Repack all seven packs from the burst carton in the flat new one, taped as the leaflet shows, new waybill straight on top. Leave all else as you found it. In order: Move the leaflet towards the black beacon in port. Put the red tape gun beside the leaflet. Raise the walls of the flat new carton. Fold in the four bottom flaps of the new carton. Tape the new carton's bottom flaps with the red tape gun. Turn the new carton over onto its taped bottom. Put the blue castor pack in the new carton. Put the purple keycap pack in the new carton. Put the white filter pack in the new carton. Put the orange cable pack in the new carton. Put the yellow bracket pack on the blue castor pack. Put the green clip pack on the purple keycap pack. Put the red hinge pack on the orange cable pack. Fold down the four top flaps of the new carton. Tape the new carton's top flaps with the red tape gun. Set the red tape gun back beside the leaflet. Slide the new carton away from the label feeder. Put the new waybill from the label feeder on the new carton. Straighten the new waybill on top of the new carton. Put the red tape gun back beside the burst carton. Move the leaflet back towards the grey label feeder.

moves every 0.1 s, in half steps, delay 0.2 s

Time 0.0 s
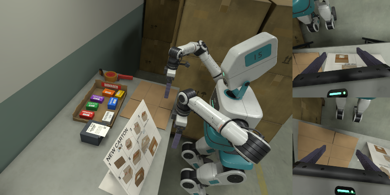C539 R551675488500600500482500402128e601620543 L556685403500600500482500402128e601619343

hold
R500496500 L500496500
R500488500e500488500 L500488500e500488500
R500478500e500476500 L500478500e500476500
R500468500e500466500 L500468500e500466500
R500460500e500462500 L500460500e500462500
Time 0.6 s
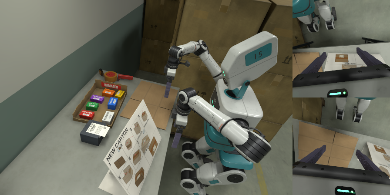C539 R551673488500600500482500402128e601619543 L556683403500600500482500402128e601618343

R500450500e500458498 L500450500e502458500
R500452500e500458498 L500452500e502458502
R500458500e500460498 L500458500e500460500
R500460500e500460500 L500462500e500460500
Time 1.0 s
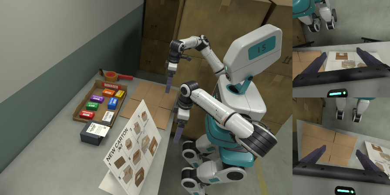C539 R551663488500600500482500402128e601610543 L556673403500600500482500402128e601609343

R500460500e500460500 L500460500e500460500
R500462500e500460500 L500462500e500460500
R500462500e500460500 L500462500e500460500
R500460498e500460500 L500460500e500460500
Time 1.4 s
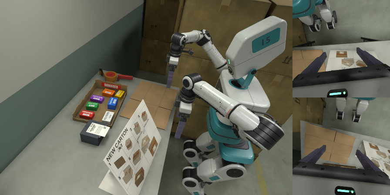C539 R551654488500600500482500402128e601601543 L556664403500600500482500402128e601600343

R500460498e500460500 L500460500e500460500
R500460500e500460500 L500460500e500460500
R500460500e500460500 L500460500e500460500
R500460500e500460500 L500460500e500460500
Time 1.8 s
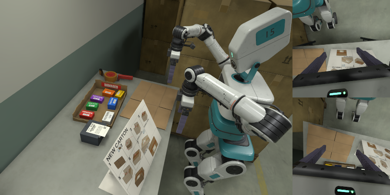C539 R551645487500600500482500402128e601592542 L556655403500600500482500402128e601591343

R500462500e500460502 L500462500e500460500
R500462500e500460502 L500462500e500460500
R500462500e500460502 L500462500e498460500
R500458500e500458500 L500458500e500458500
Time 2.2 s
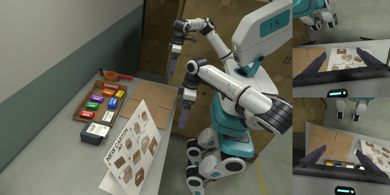C539 R551636487500600500482500402128e601583542 L556647403500600500482500402128e601582343

R500458500e500458500 L500458500e500458500
R500464500e500460502 L500464500e498460500
R500476500e499466504 L500476500e496468497
R500488502 L500488500e498482500
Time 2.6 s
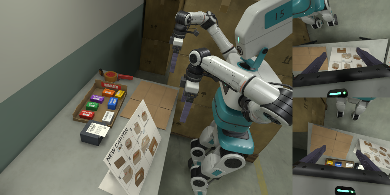C539 R551627487500600500482500402128e601574543 L556637403500600500482500402128e601573343

hold
R500500500
L500498500
hold
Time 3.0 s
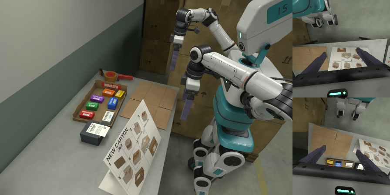C539 R551625488500600500482500402128e601570543 L556635403500600500482500402128e601569343

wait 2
L500498500502498500500
L498498500504494501500
L496496499506490501500
L494494499508484500500e514498493
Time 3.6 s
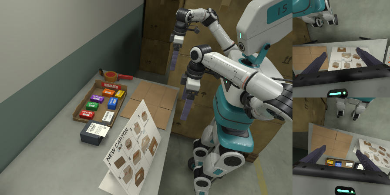C539 R551625488500600500482500402128e601570543 L556635403500600501483501401128e601569342

L494492497510480500500
L492490498514478501500e523502486
L490488498518474502500e526506483
L488484498520468502500e529508479
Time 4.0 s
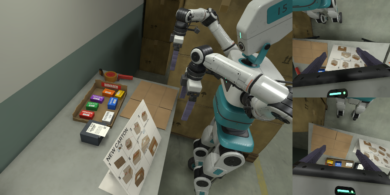C539 R551625488500600500482500402128e601570543 L555634403499600508496508400128e603570340

L484482497522464500500e529512477
L482480498527462499500e529516477
L480478498531460498500e531518476
L478474498533458496500e534522474
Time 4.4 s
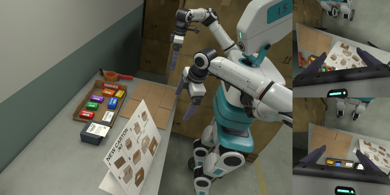C539 R551625487500600500482500402128e601570543 L552630402494597523520524405128e610572336

L476470497536456495500e534526474
L472466499540454494500e532530474
L468462496544454492500e532534474
L464460495547454489500e530540473
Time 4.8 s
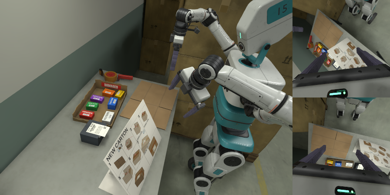C539 R551625487500600500482500402128e601570543 L547624402486588545550546427128e617577330

L463456493552454486500e523544474
L461452492554454482500e521546476
L459450490557456481500e517552477
L455450489560460477500
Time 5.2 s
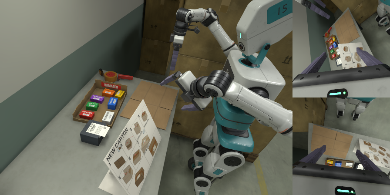C539 R551625487500600500482500402128e601570543 L538613400470564570576560477128e624588323

L452450486562462474500
L450450486565466472500e497556485
L450450486565470470500e491564486
L447454488566474466500e481554492
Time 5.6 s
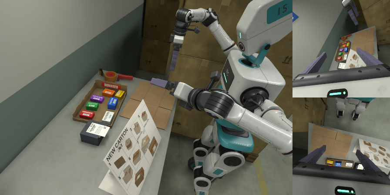C539 R551625487500600500482500402128e601570543 L527602397457534584586543527128e625600319

L445458489567480462500e476548495
L444462493565484460500e470544498
L441466499563486459500e467538502
L440470503561490459500
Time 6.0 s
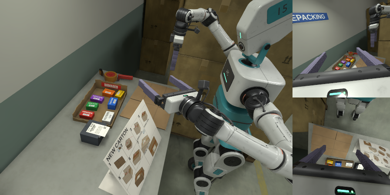C539 R551625487500600500482500402128e601570543 L517594395449507586586503551128e622609318

L439474508559494457500
L440478515556496456500e453524511
Re500494500 L439482521552498455500e455506513
Re500498498 L442484527549500457500e454494515
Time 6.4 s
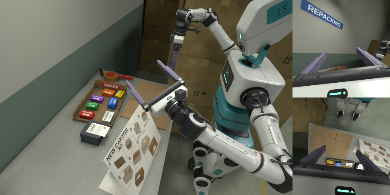C539 R551625487500600500482500402128e601570543 L504587396443486581576453545128e613617319

Re502502498 L436482536552500451500e447488520
L431486541549500447500e444482524
Re500496500 L441490539540500453500e453474523
L451494533532498459500e463472521
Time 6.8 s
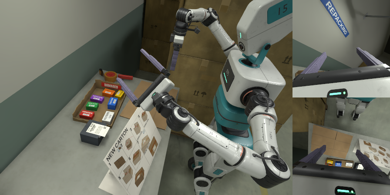C539 R552625487500600500482500402128e601569543 L491584402437477574554419522128e603617322

L454494528530496461500e469466520
L456496526528494463500
L459494521523492466500
L461494513520490469500
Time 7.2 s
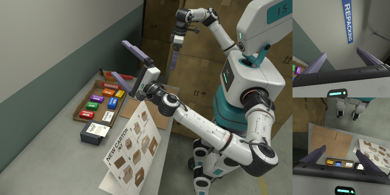C539 R551625487500600500482500402128e601569543 L480582409429480567525403498128e593611327

L464490505520488471500
L468490498520488473500
L469488490517486477500
L473488482514484480500
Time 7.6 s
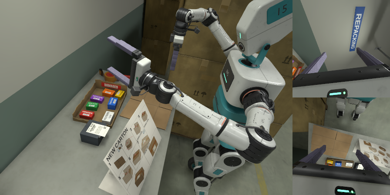C539 R551625487500600500482500402128e601570543 L472581411420487559503402483128e589601332

L476486477516482483500
L479484471515482485500
L481482470513484488500
L486480467512484490500e510460512
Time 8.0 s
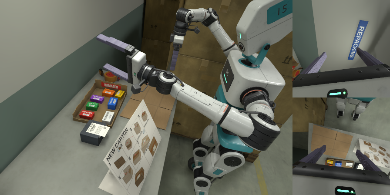C539 R551625487500600500482500402128e601570543 L466578407412493548492405470128e589592335

L489480465510484492500
L492480466509484494500
L492484468509486496500
L493484472507488495500e511478508
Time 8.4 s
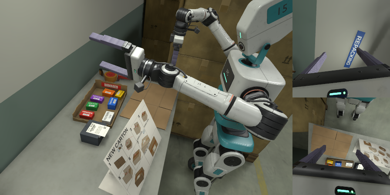C539 R552625487500600500482500402128e601569543 L463573399407495536489409461128e591584338

L496486477507490497500e511476508
L499488484504492499500
L500494488502496498500
L500498492502498498500
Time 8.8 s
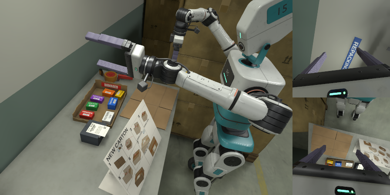C539 R552625488500600500482500402128e601569543 L462570393404496528491411454128e593579340

L498498498
hold
hold
hold
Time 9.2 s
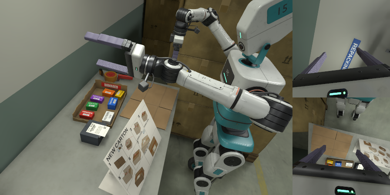C539 R551625487500600500482500402128e601569543 L462569392404496527491412453128e593578340

hold
L498510512502500498500
L494532540508500491500
L491562576512502480500
L493596609518502469500
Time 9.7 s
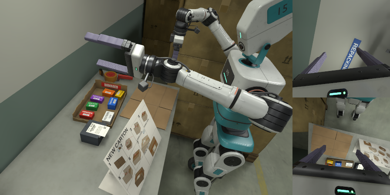C539 R552625487500600500482500402128e601569543 L462571394404497527490413452128e593578340

L502630635522502460500
L519662653526502452500
L542682657525500448500e431524570
L566690652519498445500e433534572
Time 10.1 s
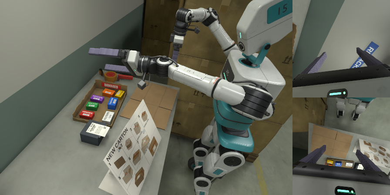C539 R551625487500600500482500402128e601569543 L461595420406517529468427440128e583577350

L582680634515498446500e441536570
L587654609512498451500e454534560
R500500500 L576616578507498463500e466530546
L552572547503498476500e482518529
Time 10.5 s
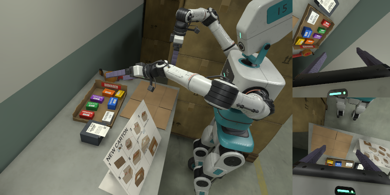C539 R551625488500600500482500402128e601569543 L476635452419549532445455430128e569583365

L525532519e494508511
L507506504501500496500
L500500500
hold
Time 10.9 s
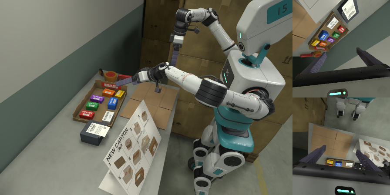C539 R551625488500600500482500402128e601569543 L485648460426559532440465428128e564588372

hold
B500500503
B502500511
B503500522
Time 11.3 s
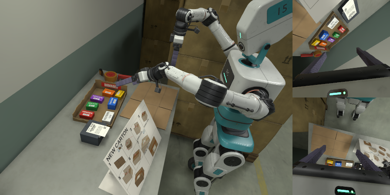C539 R551625487500600500482500402128e601569543 L485648460427560532440466428128e564588372

L498500498 B504500532
R499500498 L499500496 B505500541
B507500549
B508501557
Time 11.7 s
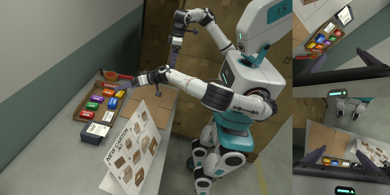C539 R547625480500600500490500401128e594569540 L483648447424560527446465423128e568588367

B509501564
L501500496 B510501569
R501500498 B510500573
R501500498 B510500577
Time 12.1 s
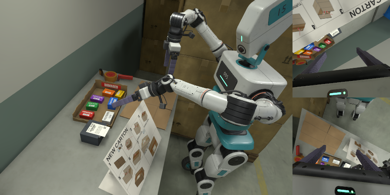C539 R540625460500600500508500400128e577569528 L483648416421560513460465415128e580588353

B510501579
B511501579
B511501577
B510501575
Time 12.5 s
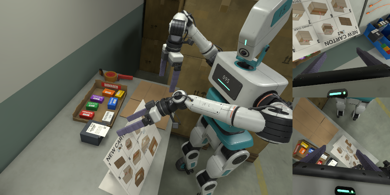C539 R537625433500600500531500405128e557569508 L492648377420560494482465408128e601588339

B509501572
B509500567
B508500561
B507500553
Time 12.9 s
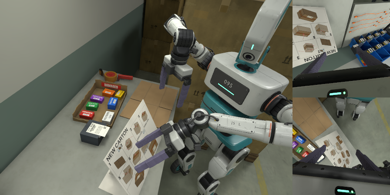C539 R540625406500600500552500415128e542569483 L509648342423560476503466406128e624588329

L498500501 B506501545
B505500537
R498500501 L498500501 B504500528
B503500517
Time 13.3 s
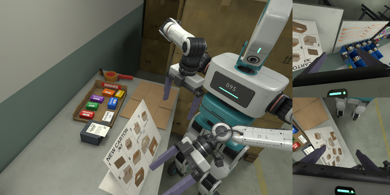C539 R546625389500600500565500424128e535569464 L525648321428560464518466408128e641588326

R497500504 L497500504 B502500507
B508500501
B523500499
B538500499
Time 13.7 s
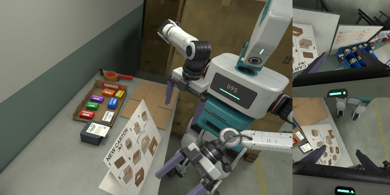C539 R547625385500600500568500427128e533569458 L529648315430560461522466409128e647588326

B545500500
B544500500
B534500500
B517500500
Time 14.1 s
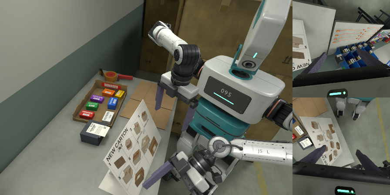C539 R533625372500600500568500426128e519569445 L515649302430560461522466409128e633588313

B504500496
B501500487
B504500475
L496502500 B509500463
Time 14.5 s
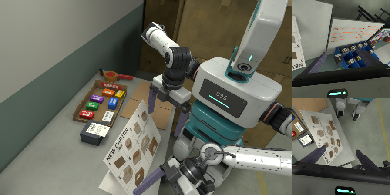C539 R529625370500600500567500426128e515569442 L510648300430560462521466408128e629588309

R496502500 L494504501 B512499452
L497500502500502500500 B514499443
B516499436
R498500501 B518499430
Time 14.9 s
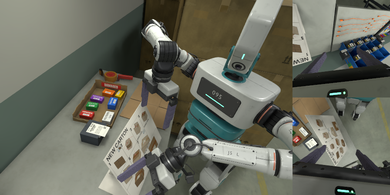C539 R519625379500600500557500418128e515569452 L492648313425560471509466407128e613588307

L498502501 B518499426
B518499424
B518499425
B518499427
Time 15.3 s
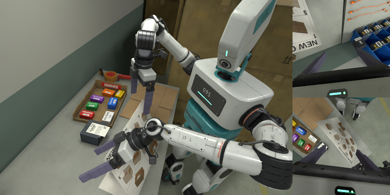C539 R504625398500600500538500408128e515569469 L463648340421560488488466407128e581588307

B517499431
B516499437
L501498498 B513499445
B511499454
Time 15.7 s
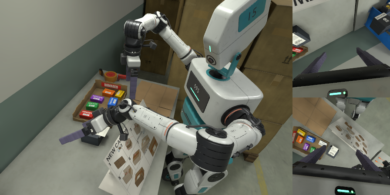C539 R493625423500600500515500401128e522569491 L438648376420560508466466413128e542588317

B509500464
R501500498 B506500476
L502500496 B503500488
R502500496
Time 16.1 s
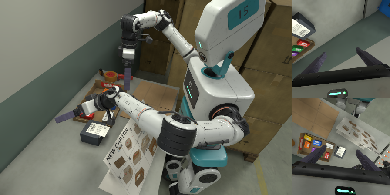C539 R490625434500600500504500400128e526569499 L431648393422560516457465417128e528588324

L502498496
hold
hold
R499504506 L502500501501498498460
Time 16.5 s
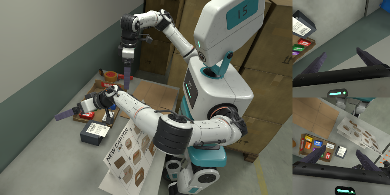C539 R489625435500600500503500400128e526569500 L430648395422560517456465417128e526588325

R496518540 L515502500504486491460
R490536574500502500460 L530502500506474481460
R488542589498508504460 L540502504506470476460
R488540584498514506460e527520575 L539502501507468479460
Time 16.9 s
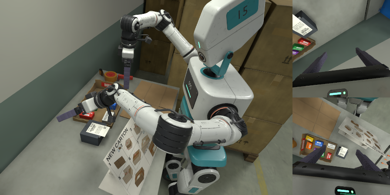C539 R488629443500600500502500400128e527572507 L434648394425565511462471412100e525587327

R488536573495526511500 L540504498506466481460
R488532564491538516460 L540504498504464480460
R487530562486542518467 L539502499504464480480e493480541
R486530564484542517500 L539502501503464482500e495480541
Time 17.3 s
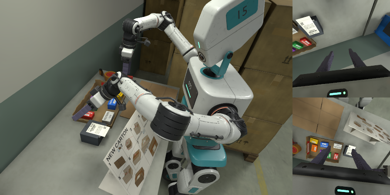C539 R486637458493600497487496401088e532576520 L441649394433574499479479404054e524584332

R487530562480542516500 L539502499503464484500
R486530559477540514500 L539502499502464486500
R485528561475538513500 L539500499502462486500
R487528562473536512500 L539500499499462487500
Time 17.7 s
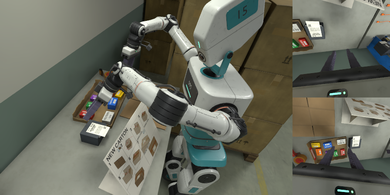C539 R482644473476596486455476414055e546586541 L451649395448583482507483402045e523580342

R489528563472536510500 L541502500498462488500
R489528563470534509500 L541502500497462488500
R487528560468532508500 L541502500496462489500e497494547
R487528560469530506500 L541500500495460491500
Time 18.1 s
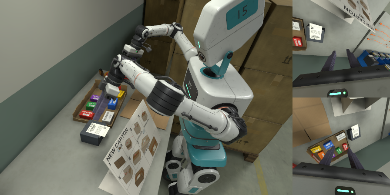C539 R479649485465590475439458433055e556597551 L459649395461587470530482407045e521579349

R489528561467528506500 L541500500494460493500
R487528562467528506500 L541502500492462492500
R489526563468528504500 L539502499491462492500
R489524563467526501500 L541502500490462493500
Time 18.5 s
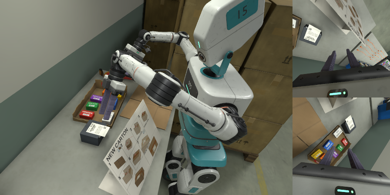C539 R477656499454580462429441462055e572612558 L468650395478588457555476420045e521579358

R489526563468524499500 L541502500489462495500
R489526563468522499500e534532497 L541502500488462497500
R489526563468522499500e525526498 L540504502486464496500
R488524564468522497500e522512499 L540508502486464498500
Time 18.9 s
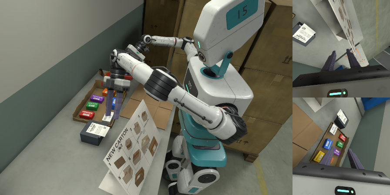C539 R474661513445569453424435492055e583621559 L477650395496585447575467442045e519581367

R490528565471524496500e513504499 L534522502487470499500
R489524561475522498500e509502499 L528532501490480498500
R492514538486514498500 L515524500494490498500
L504508500
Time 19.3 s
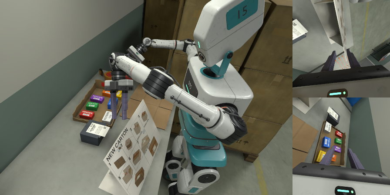C539 R471667527438559448424438520055e588625559 L485653396511579440585461465045e518585374

hold
R501500498500500500500
hold
hold
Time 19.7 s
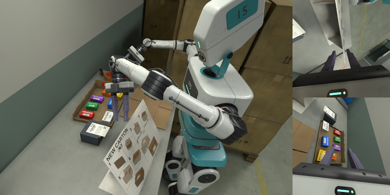C539 R471668530436557448425439526055e588625559 L487655396513578439586460468045e518588375

L516524494496500489500
L531548487491500481500e490530509
L536556487494500484500e489528500
L531552487497500492500e491520490
